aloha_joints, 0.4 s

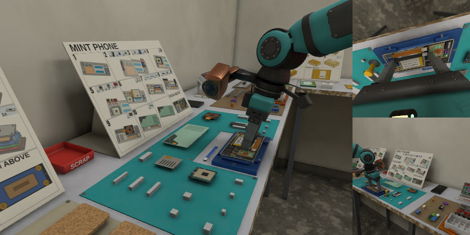R joints 24 -13 126 7 56 -27, 503 -176 31, 21 1 -98, 0 100 1, 85. Camera 406 419 275, 44 -84 -31, -89 -46 0
[0.424, -0.226, 2.207, 0.118, 0.974, -0.479, 0.77]

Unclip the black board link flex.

[0.423, -0.235, 2.189, 0.113, 0.999, -0.472, 0.75]
